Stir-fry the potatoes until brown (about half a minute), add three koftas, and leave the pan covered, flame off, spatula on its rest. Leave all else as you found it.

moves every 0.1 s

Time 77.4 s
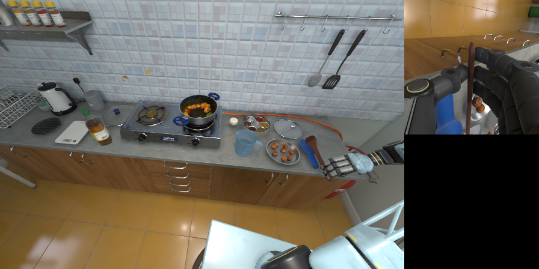C547 R669688354429571501429429506001t500485675i530509677m500509677r470510678e659564288 E516548

hold
hold
R504509505500498500500
R509518509500497500500
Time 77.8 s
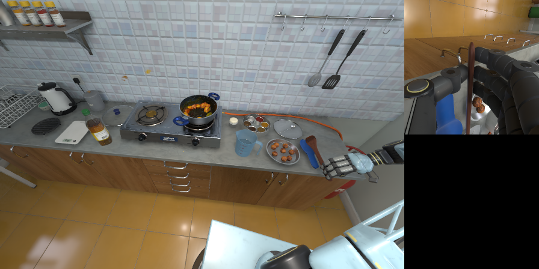C547 R670689355429571501429430505001t500485675i530509677m500509677r470510678e660566289 E516548

R511522512500496500500
R510520510500496500500
R505516506
R502514503
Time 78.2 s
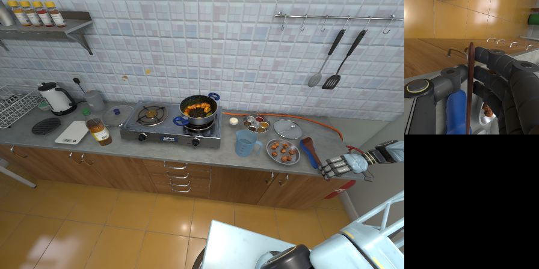C547 R673698359429570497430429502001t500485675i530509677m500509677r470510678e663576294 E516548

R501512500
R500511500t500521490i500488494m500487494r500490495
R500507500t500507497i500496498m500496498r500496498
R500502500t500499500i500501500m500501500r500499500
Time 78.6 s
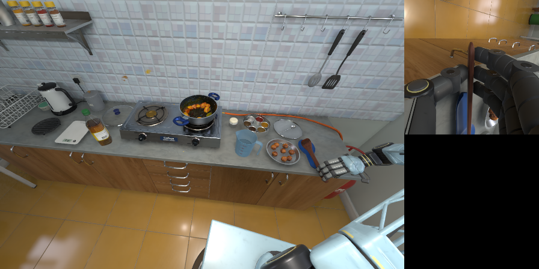C547 R674702359429570497430429502002t500484675i530509677m500510677r470511678e664579295 E516548

Rr500499500
Ri500501500r500501500
Rt500500499i500501500m500501500
Rt500498500i500503500m500503500r500503500
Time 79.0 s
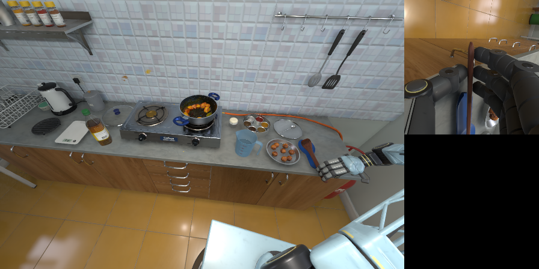C547 R674703359429571497429429502006t500482675i530511678m500511678r470512678e664579295 E516548

Rt500493500i500509500m500510500r500509500
Rt500491500i500510500r500509500
Rt500491500
Rt500496500
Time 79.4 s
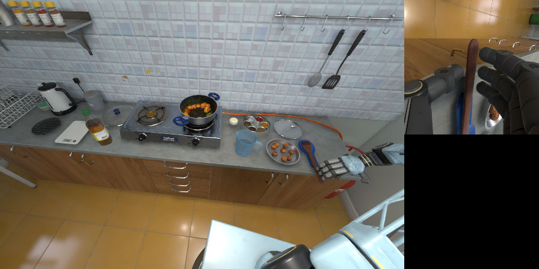C547 R674702359429571497429429502023t500474675i530520678m500520678r470520678e664579295 E516548

Rt500500501
Rt500503500
Rt500504500
hold
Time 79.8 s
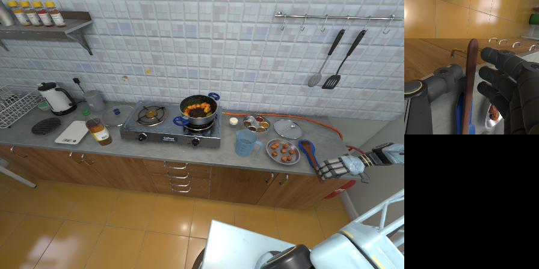C547 R674702359429571497429429502023t500475676i530521678m500521678r470521678e664579295 E516548

hold
hold
hold
hold
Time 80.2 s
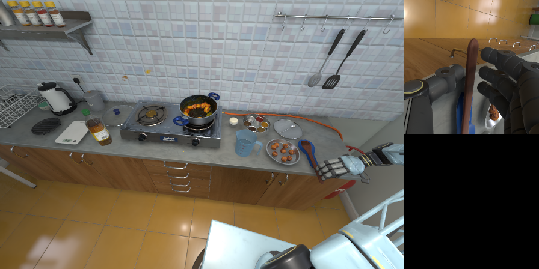C547 R674702359429571497429429502022t500476676i530521678m500521678r470521678e664579295 E516548

hold
hold
hold
hold
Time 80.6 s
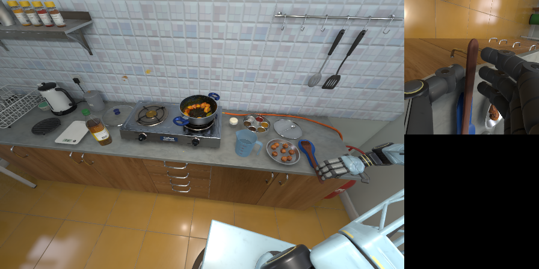C547 R674702359429571497429429502021t500477676i530521678m500521678r470521678e664579295 E516548

hold
R498499500500500494500t500497500i500503500m500503500r500503500
R497499500500500488500t500494500i500506500m500507500r500506500
R495498500500500484500t500490500i500509500m500510500r500509500
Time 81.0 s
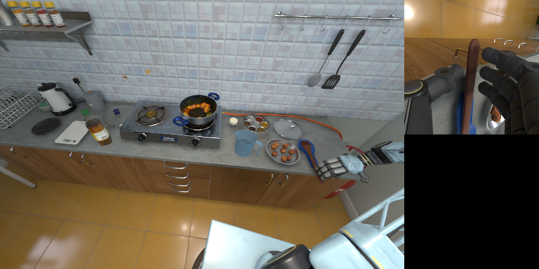C547 R673703359435576497424435502026t500474676i530524678m500524678r470524678e661574295 E516548

R495500500500500482500t500489500i500511500m500511500r500511500
R496500501500500481500t500491500i500509500m500508500r500509500
R496499501500500481500t500494500m500505500
R496498500500500482500
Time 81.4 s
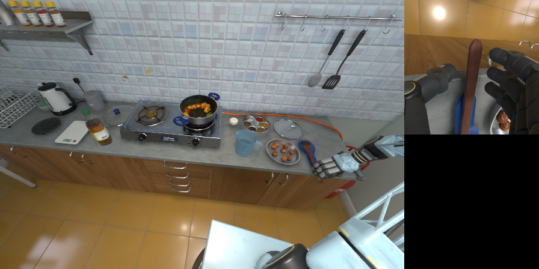C547 R672703359457590497410457502048t500464676i530535678m500534678r470535678e651559297 E516548

R497496500500500485500
R501489501500500491500
R505482500t500498500i500502500m500502500r500502500e488487501
R506478500t500495500i500505500m500505500r500505500
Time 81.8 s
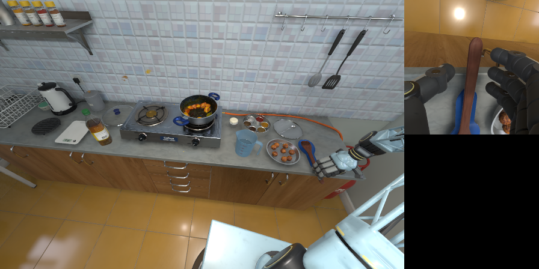C547 R673699359471596497404471502050t500462676i530536678m500536678r470536678e642550298 E516548

R504475501t500492500i500508500m500508500r500508500
R503468500t500489500i500510500m500511500r500510500
R502462500t500488500i500511500m500512500r500511500
R500457500t500488500i500512500m500512500r500512500
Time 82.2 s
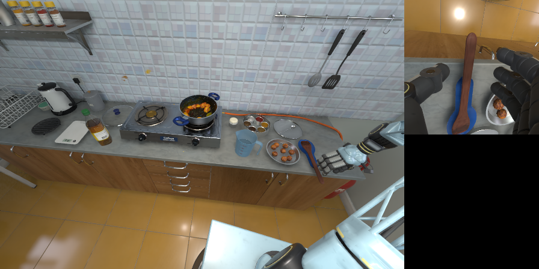C547 R674686360471596498404471502071t500452676i530546678m500547678r470546678e638543295 E516548

R499457500t500488500i500512500m500511500r500512500
R500463500t500489500i500511500m500510500r500511500
R500473500t500492500
R500487500
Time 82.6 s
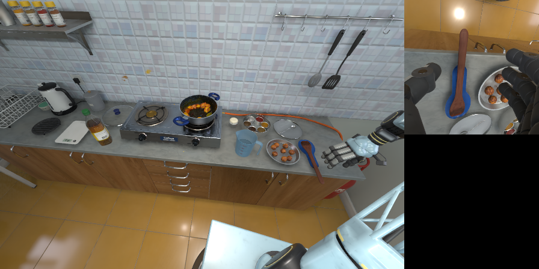C547 R674670360471596498404471502096t500440676i530559678m500559678r470559678e633536291 E516548

R500496500
hold
hold
hold
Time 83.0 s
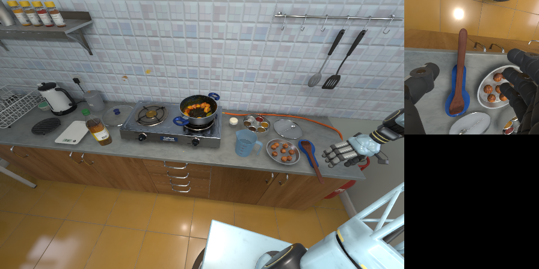C547 R674669360471596497404471502099t500438676i530560678m500560678r470560678e632536291 E516548

hold
hold
hold
hold
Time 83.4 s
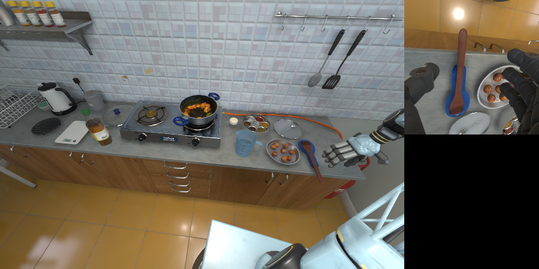C547 R674669360471596497404471502099t500438676i530560678m500560678r470560678e632536291 E516548

hold
hold
Rt500495501i500509500m500504501r500509500
Rt500490503i500524498m500514502r500530497
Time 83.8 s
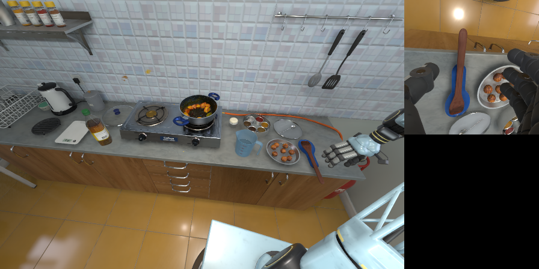C547 R674669360471596497404471502101t500437676i530562678m500561678r470562679e632536291 E516548

Rt500480502i500546491m500523501r500546490
Rt500476500i500545486m500524499r500545484
Rt500483499i500532485m500516498r500534482
Rt500492499i500517489r500520487
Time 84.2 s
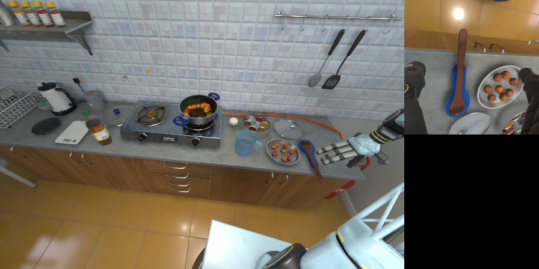C547 R674669360471596497404471502152t500413678i530612666m500588678r470614665e632536291 E516548

Rt500494498i500510493
Ri500507495
Ri500505496
hold
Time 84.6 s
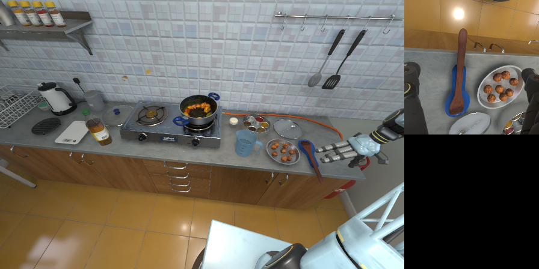C547 R674669360471596497404471502152t500408676i530624657m500590678r470624657e632536291 E516548

hold
hold
hold
hold
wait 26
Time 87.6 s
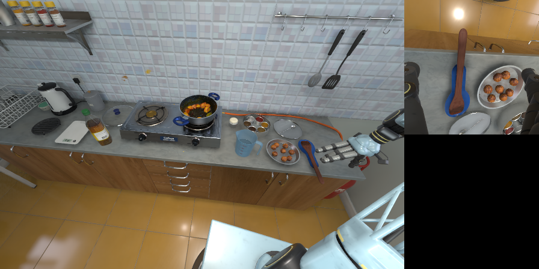C547 R674669360471596497404471502152t500408676i530625657m500590678r470624657e632536291 E516548

hold
hold
hold
hold
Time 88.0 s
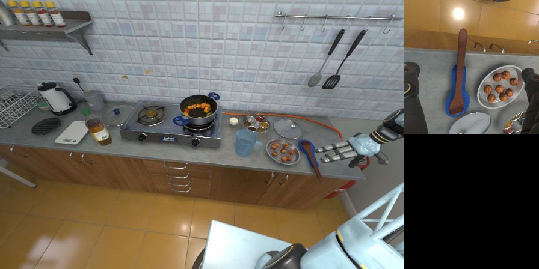C547 R674669360471596497404471502152t500408676i530625657m500590678r470624657e632536291 E516548

hold
hold
hold
hold
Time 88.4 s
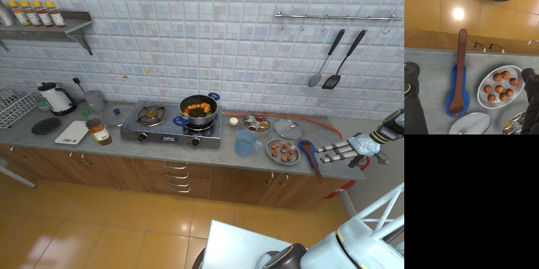C547 R674669360471596497404471502152t500408676i530625657m500590678r470624657e632536291 E516548

hold
hold
hold
hold
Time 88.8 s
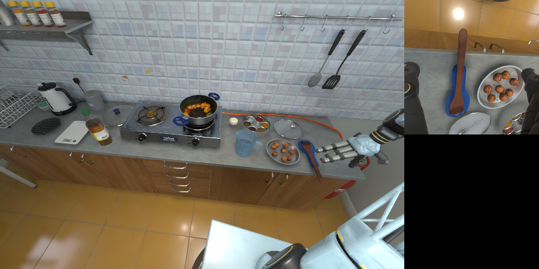C547 R674669360471596497404471502152t500408676i530625657m500590678r470624657e632536291 E516548

hold
hold
hold
hold
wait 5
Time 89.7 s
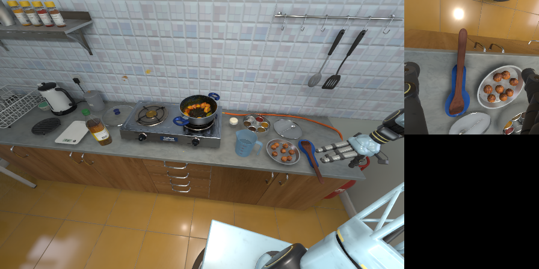C547 R674669360471596497404471502152t500408676i530625657m500590678r470624657e632536291 E516548

hold
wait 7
R497501504499505500500m500499500
R494503509499510499500t500504500m500496500
R491504514499514498500t500507500m500492500
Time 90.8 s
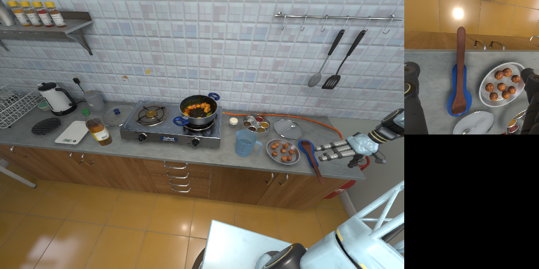C547 R673670361471596499405471509152t500409676i530625657m500588678r470624657e632536292 E516548

R489504515498517498500t500510500m500490500
R489504516498518498500t500510500m500490500
R489504517499518498500t500509500m500490500
R489504516499518498500t500508499m500490499
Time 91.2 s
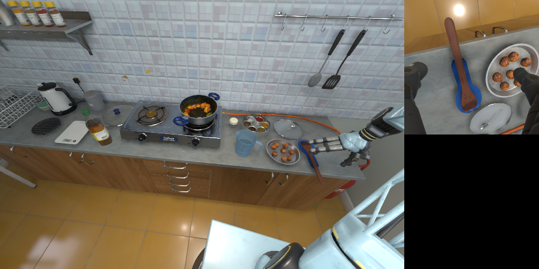C547 R669672368474597503410475534131t500421677i530625657m500575678r470624657e628535296 E516548

R488504516499518498500t500507499m500489500
R488504517499518498500t500506499m500489500
R489504516498519498500t500507500m500489500
R489504516498519498500t500508500m500489500
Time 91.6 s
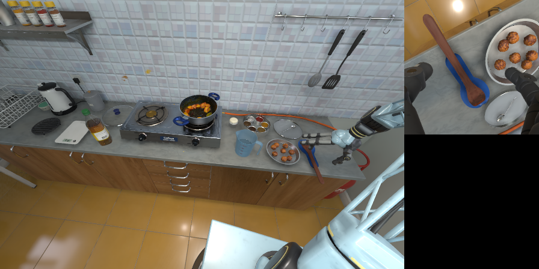C547 R664674375478597507422478559110t500429676i530625657m500562678r470624657e622533300 E516548

R488505517499518497500t500509500m500489500
R488505517499518497500t500509500m500489500
R488504516499518498500t500509500m500489500
R489504516499518498500t500509500m500489500e482499516
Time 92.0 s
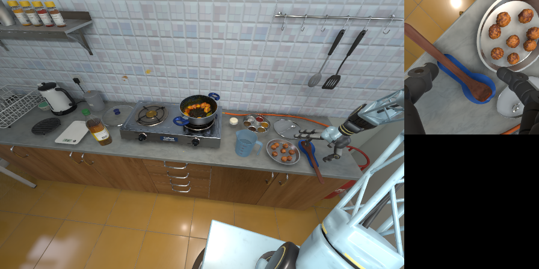C547 R659676383484598510440482578087t500438676i530625657m500548678r470624657e616533306 E516548

R489505516499518498500t500509500m500488500
R488504518498518498500t500509500m500488500
R489504517498518498500t500509500m500495500
R489504517499518497500t500510500m500495500
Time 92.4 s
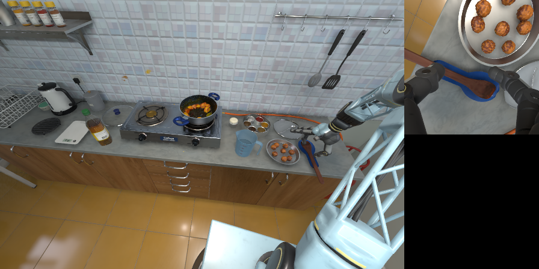C547 R655678390490599511463486592065t500448676i530625657m500536678r470624657e609533313 E516548

R487505516499518497500t500511500
R488505517498518498500t500512500
R489505517498518498500t500508500m500499500
R489505517499518498500t500507498i500498502m500487497r500499501
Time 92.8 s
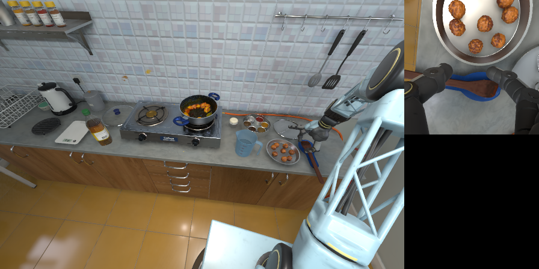C547 R650680397496599510489489599050t500460676i530625657m500533678r470624657e600535320 E516548

R488504516499517497500t500501500i500500499m500499500r500500499
R491503513499514498500t500504500
R493503510499510499500m500506501r500502498
R497502505499505499500i500503497r500503497
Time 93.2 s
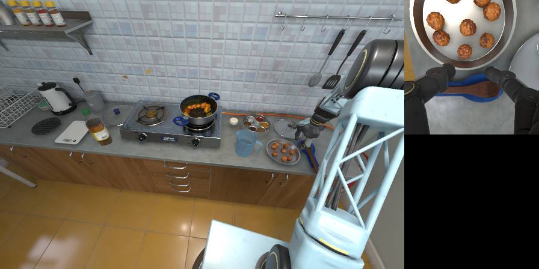C547 R646682403501600509510491599044t500464676i530620661m500531678r470621661e593537326 E516548

Ri500503497r500503497
R500499500500500500500i500503497r500505496
R501499499
Ri500503497r500505496
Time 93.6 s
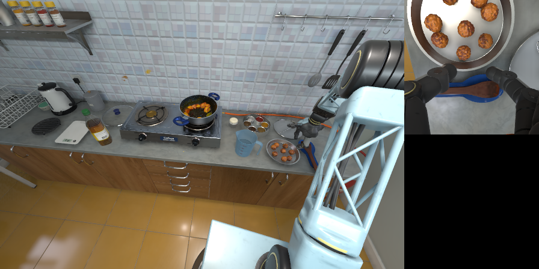C547 R646682403501600508512492599044t500465676i530619662m500532678r470622659e592537327 E516548

Ri500506495
Rr500501499
Ri500507493
Ri500503497
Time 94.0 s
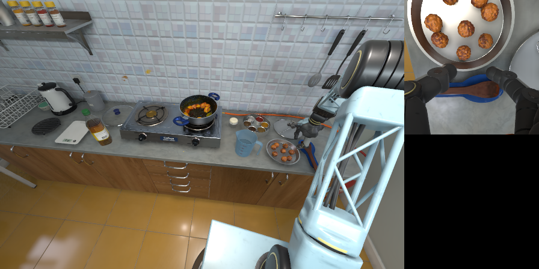C547 R646682403501600508511491599044t500465676i530623658m500532678r470625657e593537327 E516548

Ri500502498
hold
Ri500504496
R500501500
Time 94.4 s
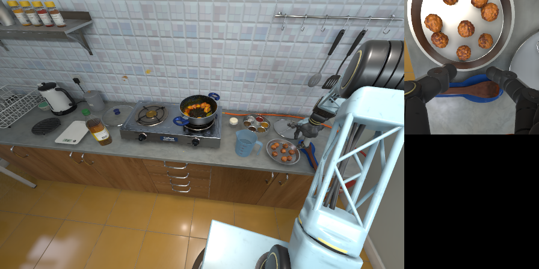C547 R646682403501600508511491599044t500465676i530622659m500532678r470625657e593537327 E516548

R499511498
R499522496i500503497
R500530496
R500532497
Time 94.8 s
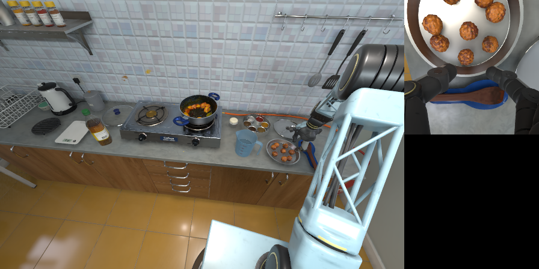C547 R646690402501600508511492599044t500465676i530621660m500532678r470625657e595540330 E516548

R499530498i500503497
R499526498
R500520499
R500515499i500503497
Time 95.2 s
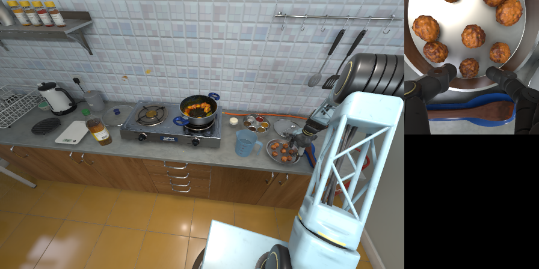C547 R645701401501600508512492599044t500465676i530620661m500532678r470625657e598546334 E516548

R500508500
hold
Ri500503497
Rt500503500i500506495m500497500
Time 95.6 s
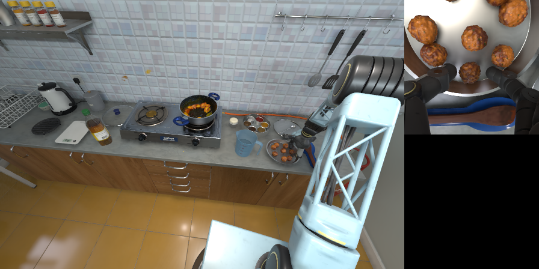C547 R645703401501600508511492599044t500465676i530619662m500532678r470625657e599547335 E516548

Rt500505500m500495500
hold
Rt500505500m500496500
Rt500505500m500496500
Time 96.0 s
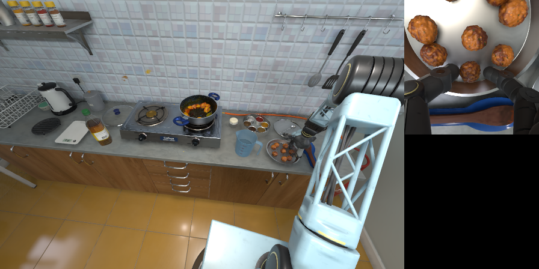C547 R645703401501600508511492599035t500470676i530624658m500528678r470625657e599547335 E516548

Rt500505500m500496500
Rt500505500m500496500
Rt500501500m500499500
Ri500499501m500497499r500498502
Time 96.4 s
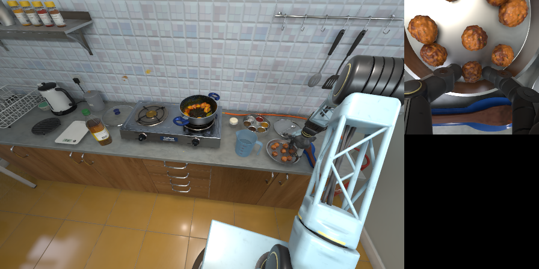C547 R645703401501600508511491599029t500474676i530624658m500526678r470625657e599547335 E516548

Rt500502499i500497502m500496499r500496503
Ri500497503r500496503
Rr500497503
Ri500495504r500495504
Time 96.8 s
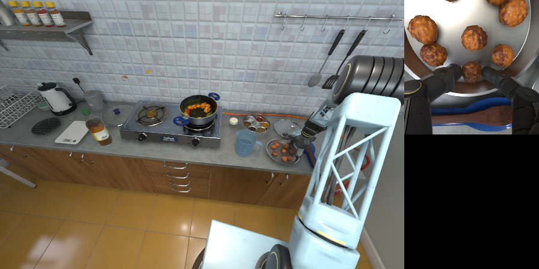C547 R645703401501600508511492599028t500474676i530621660m500525678r470621660e599547335 E516548

Ri500497502
Rr500497502
Ri500498501r500498501
hold
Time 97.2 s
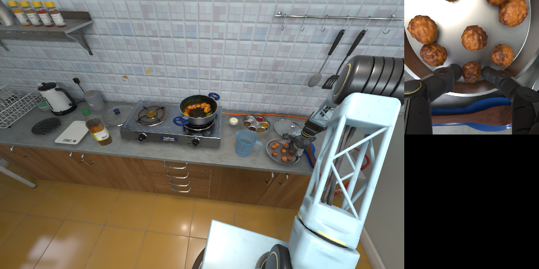C547 R645703401501600508511492599028t500474676i530617663m500524678r470616664e599547335 E516548

hold
hold
hold
hold
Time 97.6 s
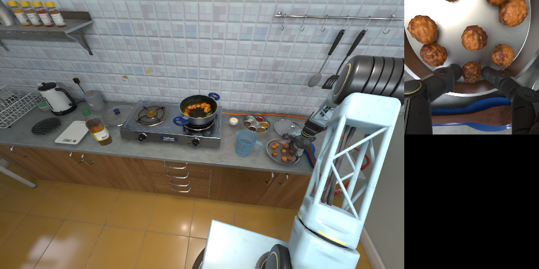C547 R645703401501600508511492599027t500474676i530616664m500524678r470615664e599547335 E516548

hold
hold
hold
hold
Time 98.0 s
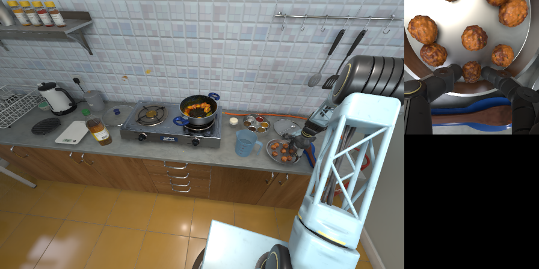C547 R645703401501600508511492599027t500474676i530616664m500524678r470615664e599547335 E516548

hold
hold
hold
hold
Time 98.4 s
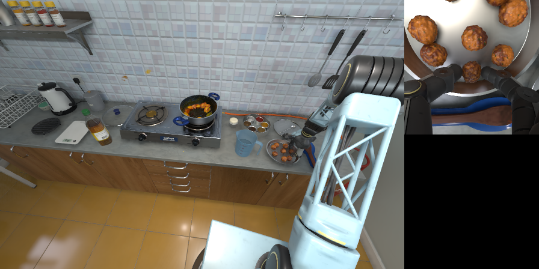C547 R645703401501600508511492599027t500474676i530616664m500524678r470615664e599547335 E516548

hold
hold
hold
R500487500
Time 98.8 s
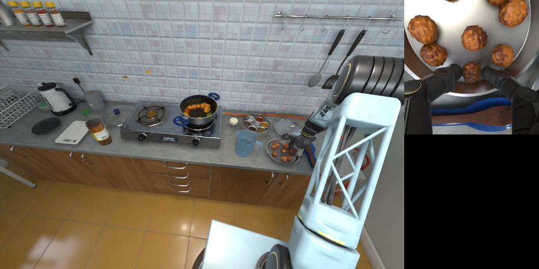C547 R645703401501600508511492599027t500474676i530616664m500524678r470615664e599547335 E516548

R499474501
R494465503501500500500
R488466506
R476466511501499500500e476481491
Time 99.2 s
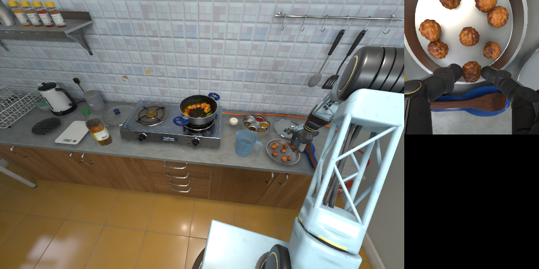C547 R643690403501600509511490599027t500474676i530616664m500524678r470615664e594540330 E516548

R466467516503499500500
R459468519503499500500
R460469520503499500500
R459470520503499500500
